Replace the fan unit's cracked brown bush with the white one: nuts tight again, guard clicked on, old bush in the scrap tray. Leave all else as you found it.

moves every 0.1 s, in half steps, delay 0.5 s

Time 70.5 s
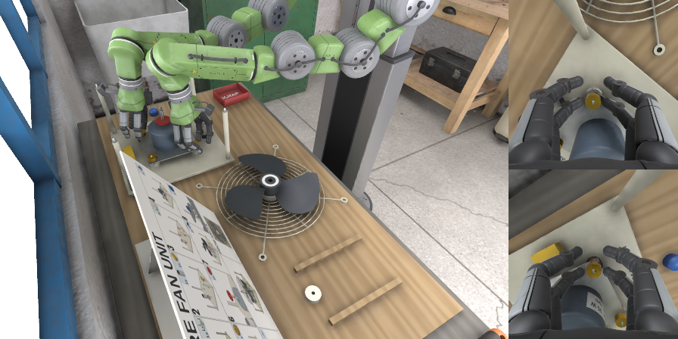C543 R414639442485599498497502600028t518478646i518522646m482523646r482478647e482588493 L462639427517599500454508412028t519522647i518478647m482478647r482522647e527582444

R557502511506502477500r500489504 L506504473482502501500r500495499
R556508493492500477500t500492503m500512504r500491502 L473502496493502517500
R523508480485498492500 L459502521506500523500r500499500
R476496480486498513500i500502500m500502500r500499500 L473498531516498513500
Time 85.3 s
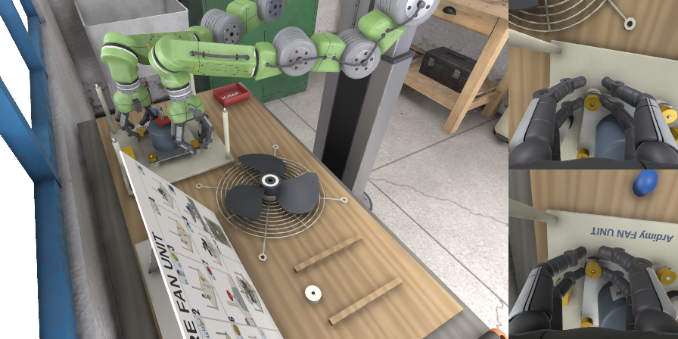C543 R415639446490598514583501555011t518486645i518512645m482518646r482482646e480582488 L461639425515598489417506444018t518518646i518484646m482479646r482519646e528580446

R500496490500388500500m500497500 L506496513500388500500t500495498i500507497m500519492r500482492
R500494490500400500500m500496499r500503499 L504494513500400500500t500502501i500498502m500510497r500490497
R501492494498428500500m500495499e497500505 L504492510500428500500t500508503i500489505m500501500r500499500e504508489
R503492495498456500500r500503499e497500505 L503490506502458500500t500508504i500486506m500501502r500500502e503494493
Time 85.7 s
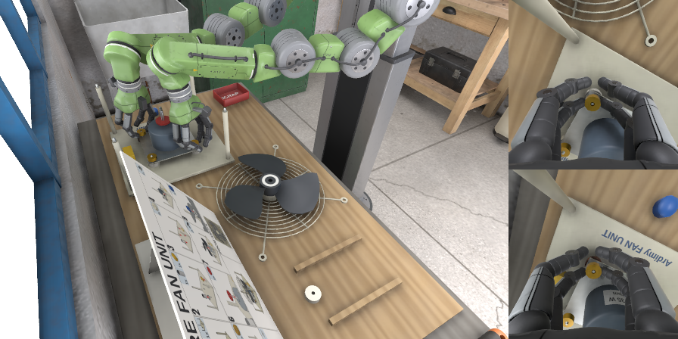C543 R414639445485599509552500585012t518485646i518513645m482519647r482481647e481585489 L462639426518598496449506414002t518511644i518493642m482482645r482517645e527581445

R502492498m500494498 L502494502502482500500t500505503i500489504m500502501e501492496
R504496499500494500500m500493498r500504499 Li500494502r500498501
Lm500504500r500497500
Rm500492497r500504498 Lr500496499
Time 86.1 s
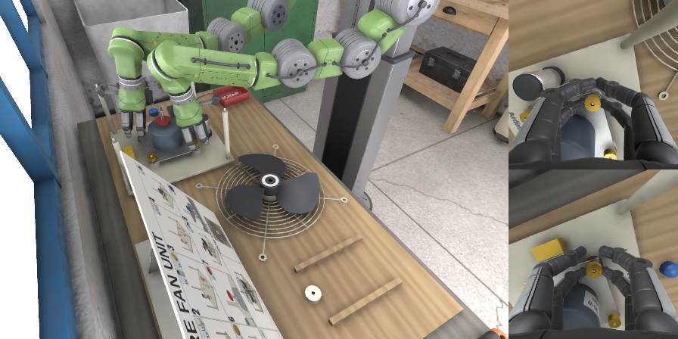C543 R414639442484599497479500598017t518483646i518516646m482520648r482482647e483589493 L463639429516598509522506403000t518510643i518496642m482482645r482517645e528586443

Rr500504498 Lm500504499
Rm500491497
Rm500491497r500505498 L504496499m500504498r500495498
Rm500490497 Lm500504498
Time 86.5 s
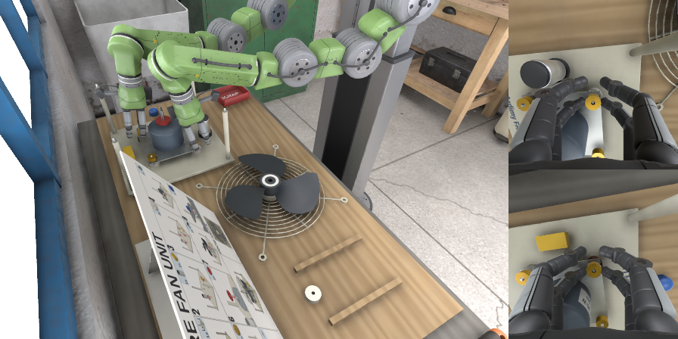C543 R414638441484599494466500594017t518483646i518516646m482520648r482482647e483590494 L463638430515598512535506406017t518517647i518484646m482481647r482519648e528585442

Lm500505498r500495498
L504498499r500495498
Rm500489496
Rr500506498 Lm500506498r500494498
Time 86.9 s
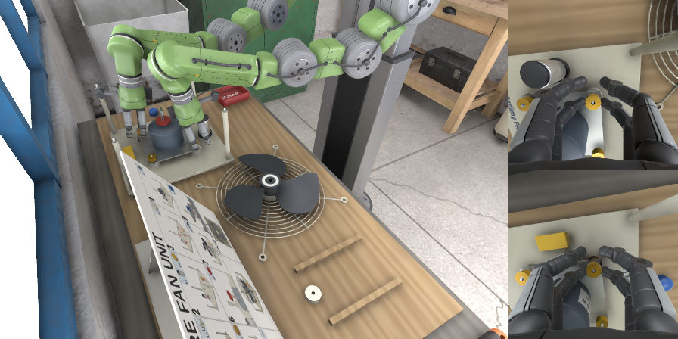C543 R414638441484599494466501594017t518483646i518516646m482519647r482482647e483590494 L463638430515598512534506406017t518517647i518483647m482482648r482519648e528585442

Rm500488495
Rt500494500i500506500m500494496r500499498 L504496499r500494498
R504500499t500492500i500509500m500498496r500496498 L504492499m500507498
R503502504500526500500t500495500i500505500m500496497r500498499 L504486499r500493498
R502502510500574500500t500498500i500503500m500497497r500497500 L504480499
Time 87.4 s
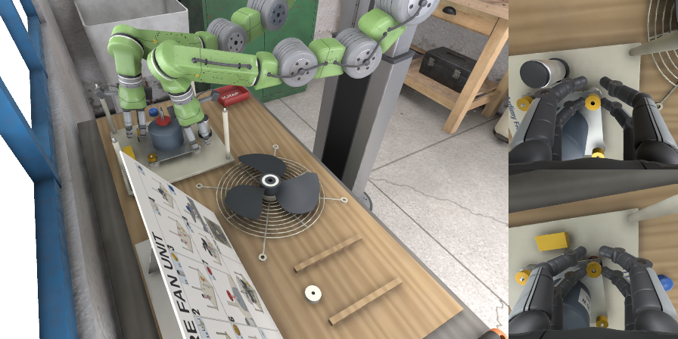C543 R414638441484599494466501594017t518483646i518516646m482519647r482482647e483590494 L463638430515598512534506406017t518517647i518483647m482482647r482518647e528585442

R504500513500610500500t500501500i500499500m500496499r500498501 L504476499t500502500i500498500m500506498r500495498e500480498
R509500515500622500500m500497499 L504474499e498480498
R511498514502622500500t500505500i500496500m500503502r500502501 L504480501e500482498
R513500514502622500500i500496500m500504502r500503501
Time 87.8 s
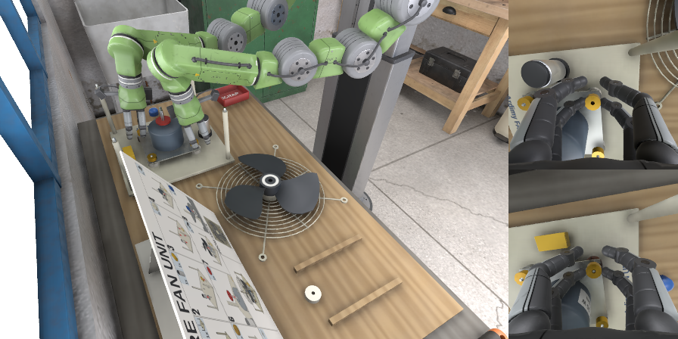C543 R414639441484599494468501595029t518477646i518522646m482520645r482480645e483590494 L463637430515598512534506406017t518517647i518483647m482482647r482518647e528585442

R510496511502598502500t500505500i500496500r500504500 Lm500506497r500495497
R507498507500550502500t500501500i500499500m500500501r500501500 L502496500
R507498505500514500500t500505499i500493498m500491498r500508498
Rt500511496i500484494m500482494r500516494 Lm500505498r500494498
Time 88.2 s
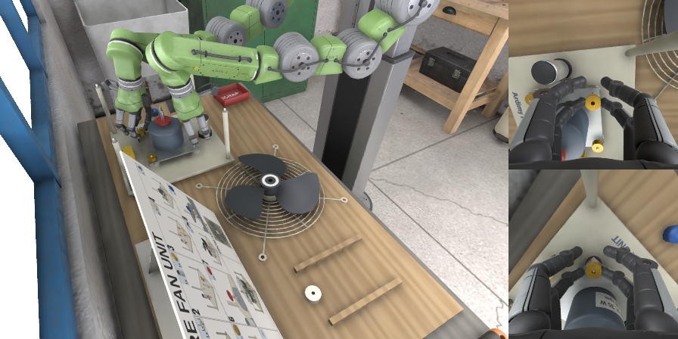C543 R414639444484599506542501591029t518478646i518522646m482519645r482478646e482588491 L463633429514598512534506406020t518518647i518482647m482482647r482518647e528582442

R502496502500474500500t500516493i500477490m500475490r500524490 Lr500494499
R497498496500428500500t500511495i500483493m500480492r500522491
R497496492500394500500t500491503i500511505m500500501r500501500 Lm500505499
R496496490500382500500t500490504r500501501 Lm500504499
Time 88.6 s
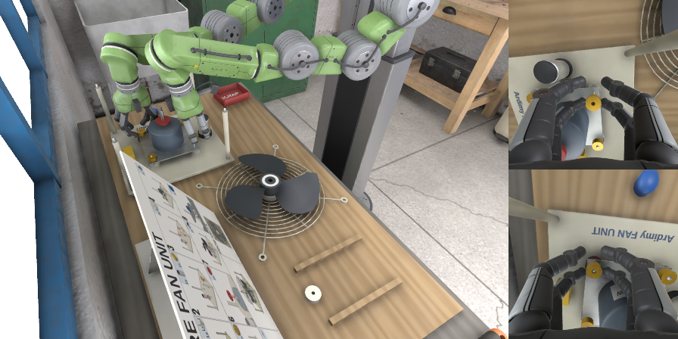C543 R415639446490598514583501555020t518482646i518519646m482522647r482481646e480582488 L463632429515598512534507406021t518518647i518482647m482482646r482519646e528580442

R498496488500384500500m500499501
R502496488500392500500 Lr500494499
R503496491498412500500m500497500r500503499
R501492496498442500500m500496499r500503499
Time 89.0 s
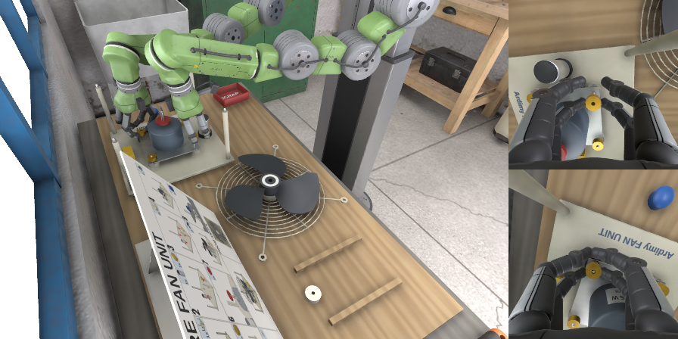C543 R414639445486599510561500579000t518493643i518504641m482517646r482483646e481585489 L463632429515598512534506406021t518518647i518482647m482482646r482519646e528580442

R502492498500470500500m500495499 Lm500505499
Rm500494499 Lr500494498
R504496499r500504499 Lm500505499
Rm500493498
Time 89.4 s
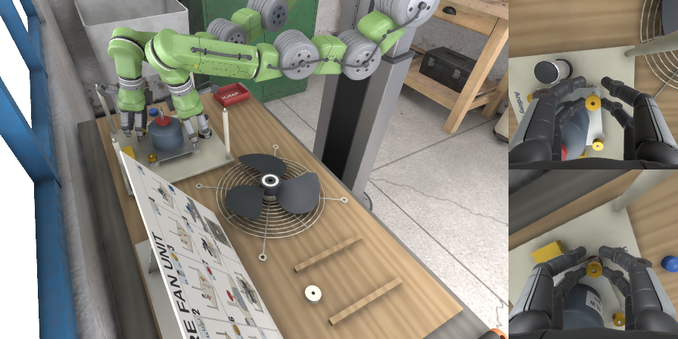C543 R414639442483599499493500600017t518483646i518516646m482520647r482482647e483590492 L463632430515598512534506406021t518518647i518482647m482482646r482518646e528580442

Rr500504498
R504498499t500495500i500506500m500498498r500498498
R504502499t500492500i500509500m500502497r500494498
R503504504500526500500t500496500i500505500m500499497r500497499
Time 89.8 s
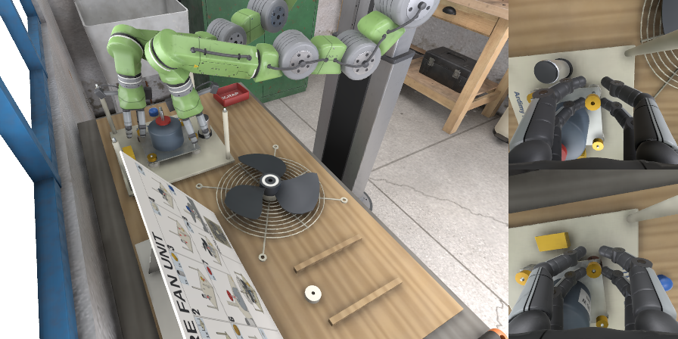C543 R414638441484599494466500594017t518483647i518516646m482520648r482482647e482590493 L463632430515598512534506406021t518518647i518482647m482481647r482518647e528580442

R502504510500574500500t500498500i500503500m500500498r500497500
R505500515500608500500t500501500i500499500m500499499r500499501 Lr500495498
R507498515500620500500
R509498515500622502500t500505500i500495500m500502501r500503501
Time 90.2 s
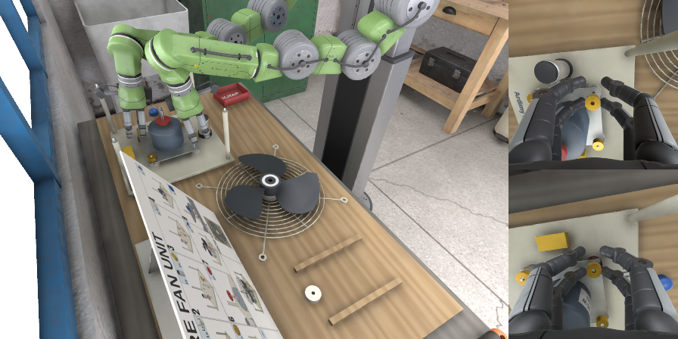C543 R414638441484599494466500594019t518482647i518517646m482520648r482482647e482590493 L463632430515598512534506406021t518518647i518482647m482481647r482518647e528580442

R511498514500622502500m500503501r500504500
R512498512500596500500t500505500i500495500m500503501r500505500
R507496507500550500500t500502499i500497499m500498500r500503499
Rt500507497i500490496m500489497r500511496
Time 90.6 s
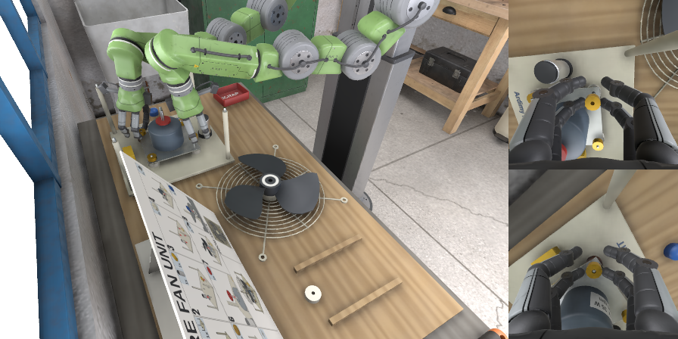C543 R414639443484599501510501599030t518477647i518523646m482521645r482478646e482589492 L463632430515598512534506406021t518518647i518482647m482481647r482518647e528580442

Rt500512495i500483492m500480493r500519492 Lm500506499
R504498501500474500500t500514494i500479491m500477491r500523490 Lm500506498r500496499
R499496496500428500500i500486494
R497496492500394500500t500491504i500512506m500499502r500501501 Lm500506498
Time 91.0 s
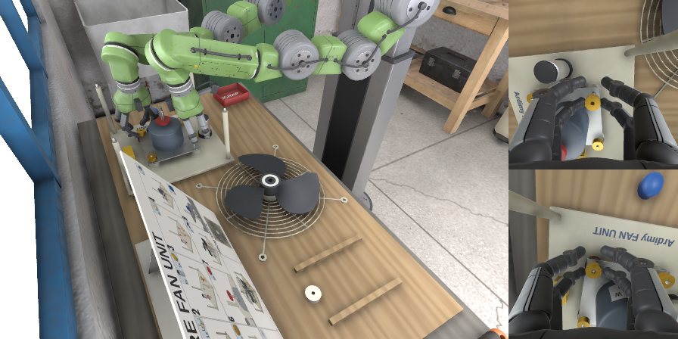C543 R415639445489599513580501560020t518482647i518518646m482523646r482480647e480583489 L463632429515598512534506406021t518518647i518482647m482481647r482518646e528580442

R498496488500382500500i500513506
R500496488500384500500m500499502r500501501
R502498488500392500500
R501496492500414500500m500497500r500503500
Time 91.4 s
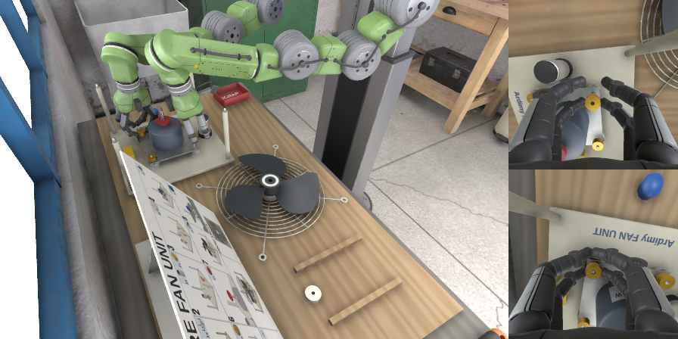C543 R415639445488599512575501566000t518492642i518504640m482517645r482483646e480583489 L463632429515598512534506406021t518518647i518482647m482482647r482518647e528580442

R501492496498442500500m500496499
R502492498498470502500m500495499 Lr500495498
R502494498500488502500m500494498r500503499
hold
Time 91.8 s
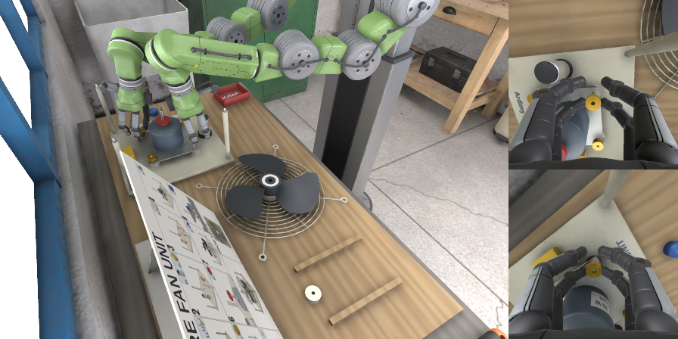C543 R414639442483599500503500600016t518484646i518515646m482519648r482482647e482589492 L463632430515598512534506406021t518518647i518482647m482482647r482519647e528580442

Rm500493498r500504498
hold
R504498501t500494500i500506500m500498497r500498498
R504500501t500492500i500509500m500502497r500494498
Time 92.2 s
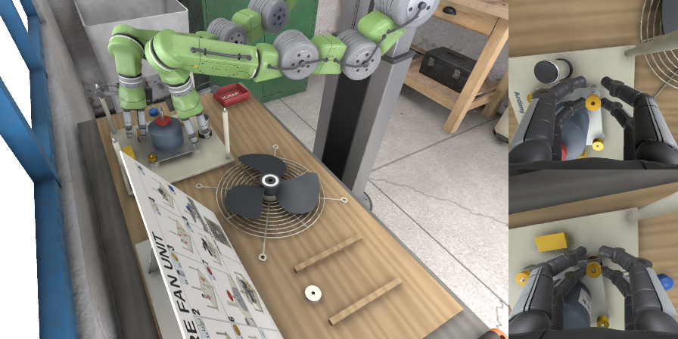C543 R414638441484599494467501595017t518483646i518516646m482520648r482482648e483590494 L463632430515598512534506406021t518518647i518482647m482482647r482519647e528580442

R503502504500522500500t500495500i500505500m500499497r500497498
R501502508500562500500t500498500i500503500m500500498r500496500 Lm500505498
R504502510500568500500t500505500i500495500m500501501r500502501
R503500506500538500500m500503501 Lr500494499
Rt500505500i500495500
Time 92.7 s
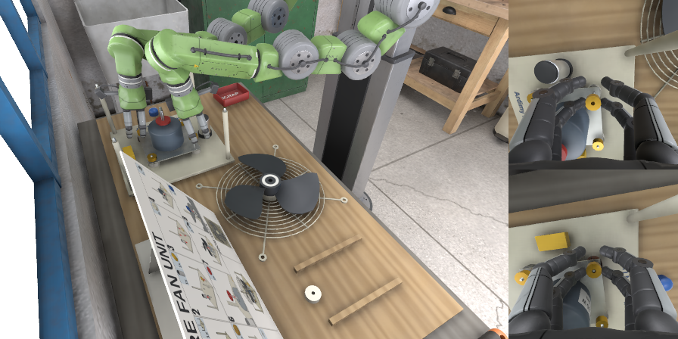C543 R414638441484599494466500594022t518480646i518519647m482520647r482481646e483590494 L463632430515598512534506406021t518518647i518482647m482482647r482519646e528580442

Rt500503500i500497500m500502501r500504500
R505498503500500500500t500502499i500496499m500496499r500504499
R504498501t500508497i500488495m500487496r500511496 Lr500494498
Rt500513494i500480491m500478492r500519492
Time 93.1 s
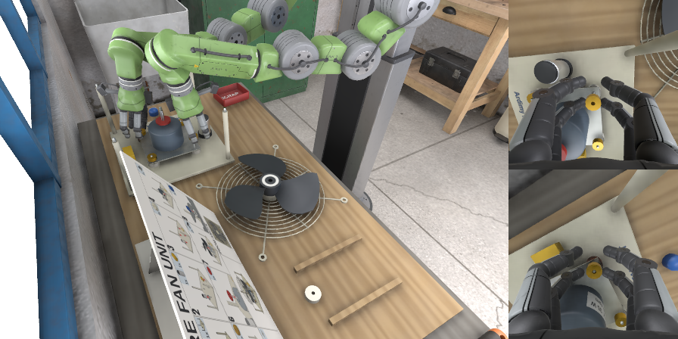C543 R413639442483599500500500600026t518479646i518521647m482521646r482478646e483589492 L463632429515598512534506406021t518518647i518482647m482482646r482519646e528580442

Rt500514494i500479490m500477491r500523490 Lm500504499
Ri500487495m500479492
Rt500491504i500513506m500499502r500500501
Ri500514506m500499502 Lm500505499
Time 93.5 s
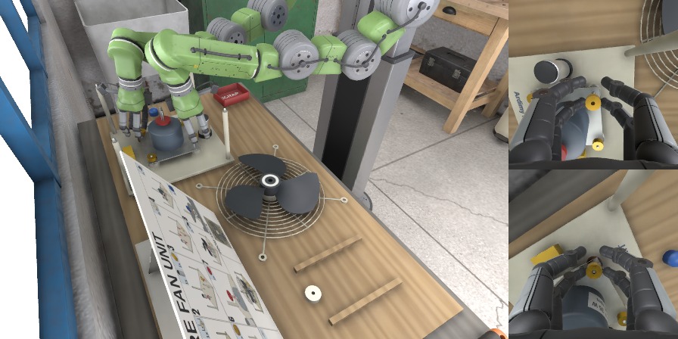C543 R413639443483599500502500600016t518484646i518516646m482521646r482481646e483589492 L463632430515598512534506406021t518518647i518482647m482482646r482518647e528580442

Rm500498502r500500502
Ri500506502m500496501 Lr500495498
Rr500502500
R503500504500518500500m500495499r500503499
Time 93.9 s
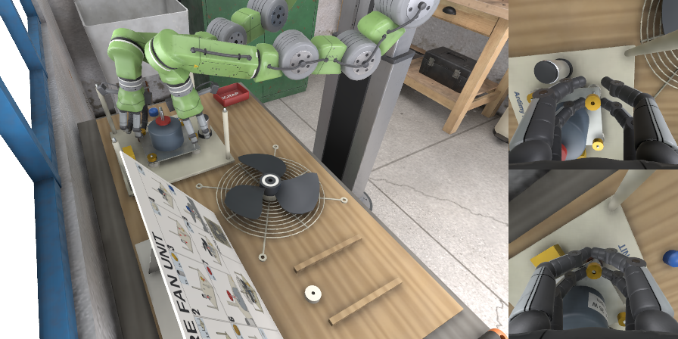C543 R413639442483599500502500600000t518492643i518504641m482518645r482483645e483589492 L463632430515598512534506406021t518518647i518482647m482481647r482518647e528580442

R503500508500550500500m500495498
R506500511500576500500m500495498r500503499
R508498511500586502500m500495498r500503499
R510498511500590502500m500495498r500504499
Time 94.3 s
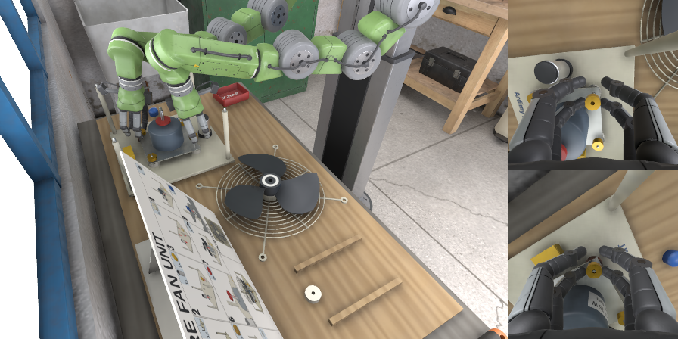C543 R413639443483599500502500600017t518483646i518517647m482519648r482481648e483589492 L463632430515598512534506406021t518518647i518482647m482481647r482518647e528580442

R512498510500590500500 Lm500506498
R510496509500572500500m500495497
R507496505500536500500m500494497r500505498
R502496502500484500500
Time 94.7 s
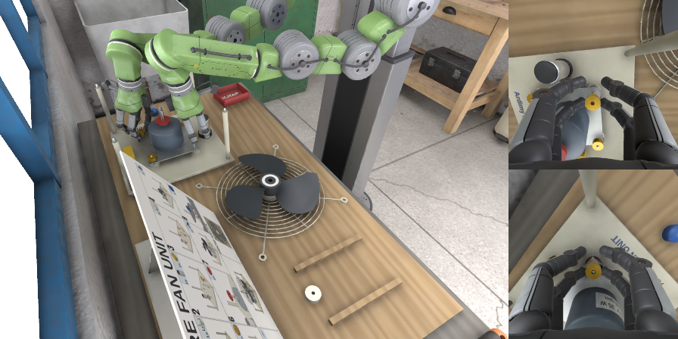C543 R414639444484599505532500595018t518483646i518517647m482518648r482482647e482587491 L463632430515598512534506406021t518518647i518482647m482481647r482518646e528580442

R497498496500430500500r500506498
R495496493500394500500 Lr500496498
R496496488500382500500
R500496488500384500500m500493498r500507498
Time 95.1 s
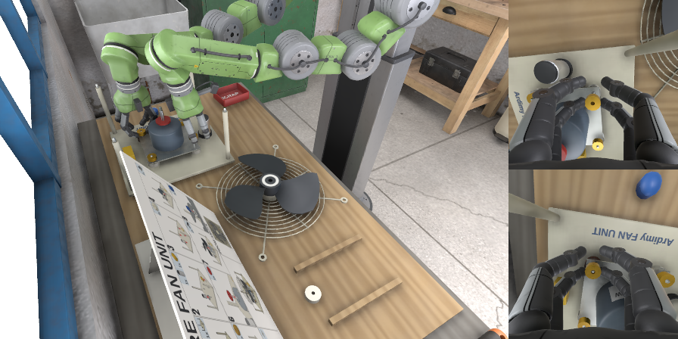C543 R415639446490599513581500559018t518483646i518517647m482518647r482481647e480582488 L463632430515598512534506406021t518518647i518482647m482481647r482518646e528580442

R502494488498392500500 Lr500495499
R503494491498414500500
R503490493498444502500m500492498
R504490497500470502500m500491498r500507498
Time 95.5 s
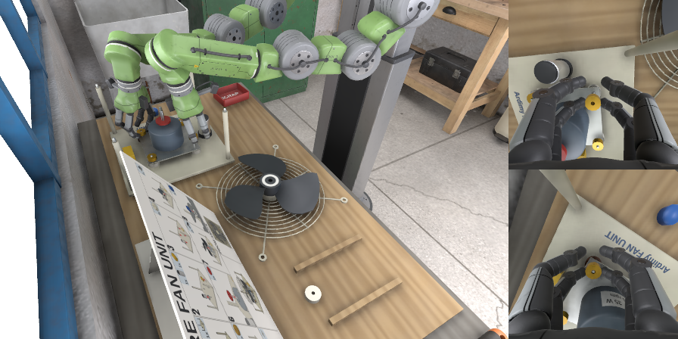C543 R414639444485599507542500591018t518483646i518517647m482518647r482482647e481586490 L463632430515598512534506406021t518518647i518482647m482482647r482518646e528580442

R504494499500488500500
Rm500491497
Rm500491497
Rm500490497
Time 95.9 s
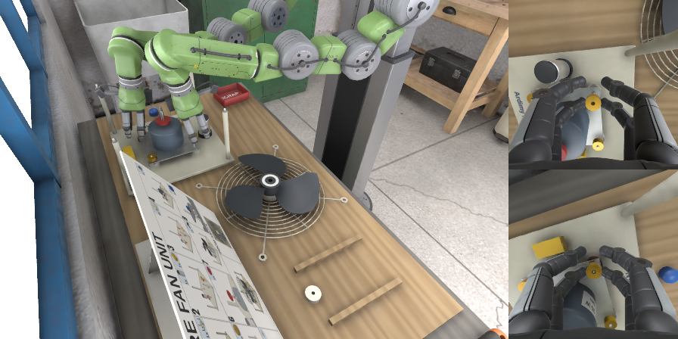C543 R413639442484599495474501597018t518483646i518517647m482518647r482482647e483589493 L463632430515598512534506406021t518518647i518482647m482482647r482519646e528580442

Rr500508497
R504494501
R504492501m500490496 Lm500505498
R504486499
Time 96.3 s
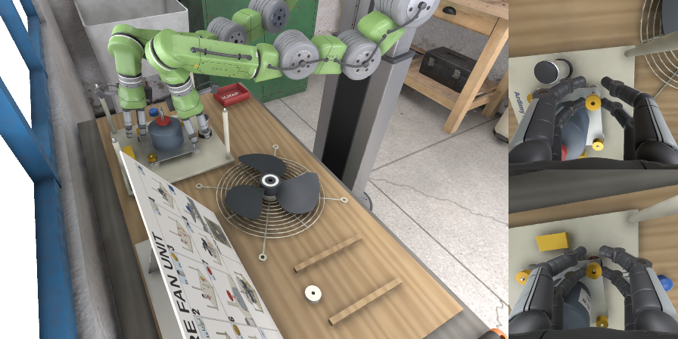C543 R414638441484599494466501594018t518483646i518517647m482518647r482482647e483589494 L463632430515598512534506406021t518518647i518482647m482482647r482519647e528580442

R504480499m500489496 Lr500494499
R504474499t500499500i500501499m500491496r500507497
R504474501 Lm500504499
R502480502t500499500i500501500r500507497
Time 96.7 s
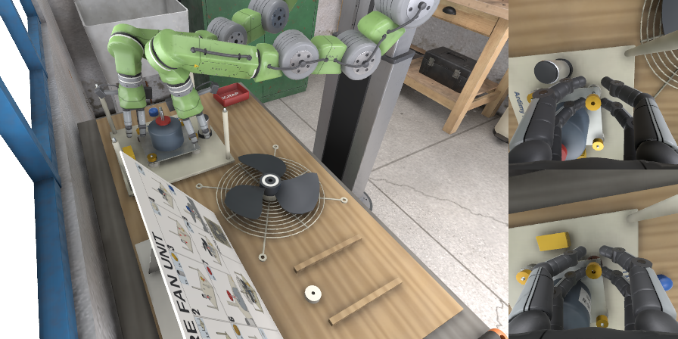C543 R414638441484599494466501594018t518483646i518517647m482518647r482482647e483589494 L463632430515598512534506406021t518518647i518482647m482482647r482519647e528580442

Rm500492497
hold
Rm500493498
hold
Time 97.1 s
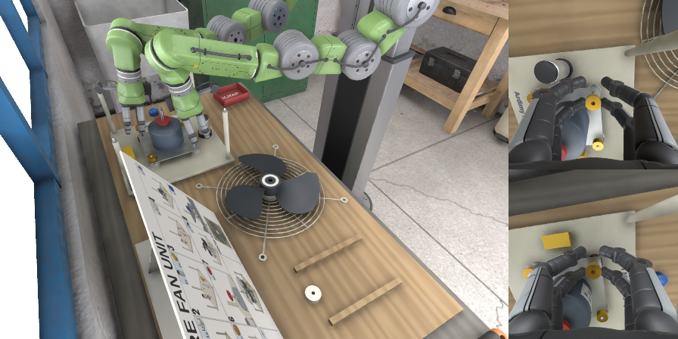C543 R414634441484598493466501594018t518483646i518517646m482517646r482482647e483588493 L463632430515598512534506406021t518518647i518482647m482482646r482519647e528580442

R505486503500504500500m500494498 L504488499498502502500r500494498
R505468505500508500500 L504470497498508502500
R506464511500520498500m500494498 L503466491500520502500
R507480519499536496500r500508498 L499476482501536504500r500495498
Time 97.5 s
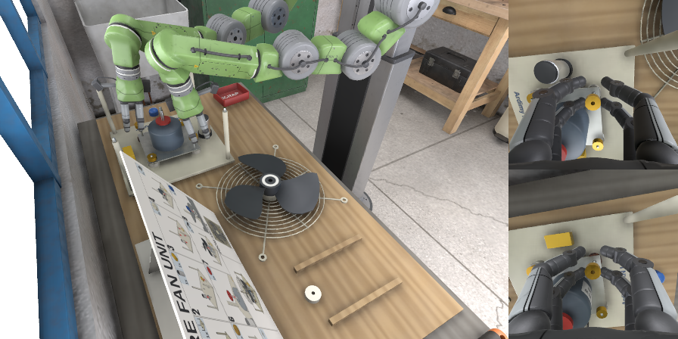C543 R414632441484599494466501594020t518482646i518518647m482517646r482481646e482587493 L463632430515598512534506406021t518518647i518482647m482482646r482518647e528580442

R507494529501554496500 L498492474499554504500
R508498535501570494500m500494499 L494498466497570505500
R511498539501578496500 L496500464499578504500r500495498e489488494
R511498541502582498500e498500502 L496498462499580504500m500505499e490496491
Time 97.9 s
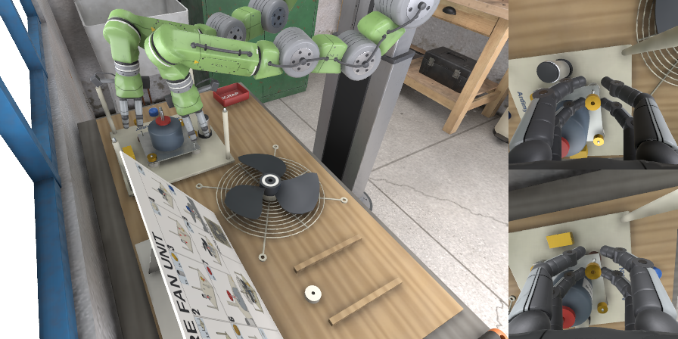C543 R414628442484599494470501595020t518482646i518518647m482517646r482481646e482586493 L463628429514598511530506405021t518518647i518482647m482482647r482518647e529579442

R513498540502582500500 L496496462496580503500e489498494
R513496538504582501500e498498502 L496496462496582499500e489500494
R512500536504576501500 L496500464497578496500e488500492
R510498533504568501500 L496498466497570496500e490500491
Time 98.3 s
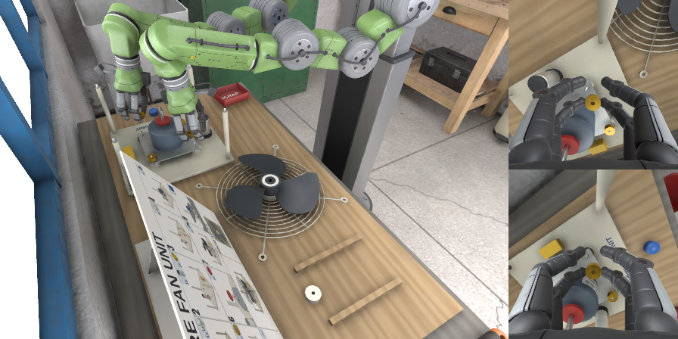C543 R415627448486599500513501599020t518482646i518518647m482518647r482482646e482586494 L461627423515599504488506401021t518518647i518482647m482482647r482518647e527573441

R509512527502554502500e498496500 L498512474497556496500e493510495
R508534521503540504500m500493497 L499532482498540498500
R506554513502524502500 L502550489500524498500m500506498
R505564505r500506498 L503562495r500496498
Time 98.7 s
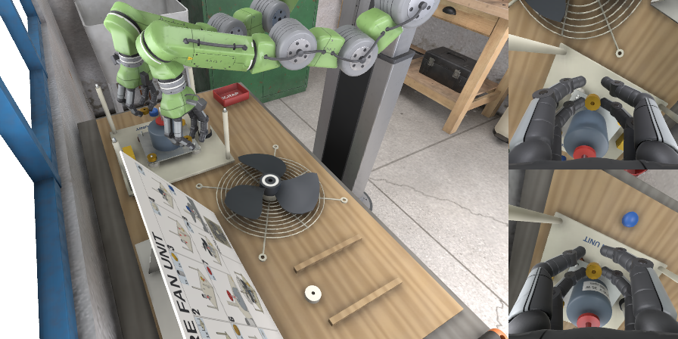C543 R417627455489599508560500580020t518482646i518518647m482518647r482482646e483587496 L460627415514599495441505419021t518518647i518482647m482481647r482518646e526573440

R502558502 L502556500
R502544502 L504544501
R502524502500500502500t500494500i500506500m500500498r500500498 L504526501t500506500i500494500m500499499r500502499
R504510501t500489500i500511500m500507499r500493499 L504512501t500511500i500489500m500492499r500508500
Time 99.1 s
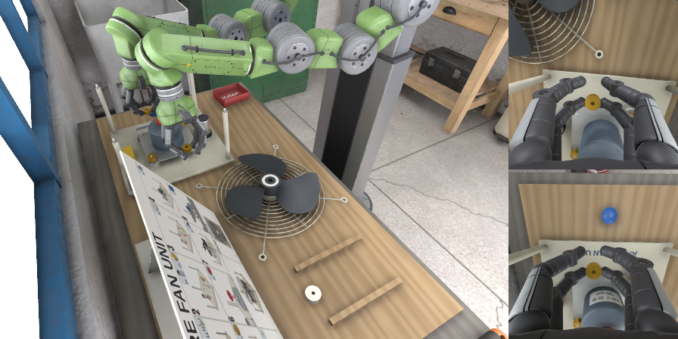C543 R418630461492599514587501549020t518482646i518518647m482518647r482482646e483588498 L459630409514598488414506450021t518518647i518482647m482481647r482518646e525575439

Rm500508499r500491499 Lm500490499r500510500
Rm500509500r500490500 Lt500505500i500494500m500491500r500510500
Rm500509501r500492501 Lr500508500
R502496502m500507501r500493501 L504498499500502500500m500498501r500507501
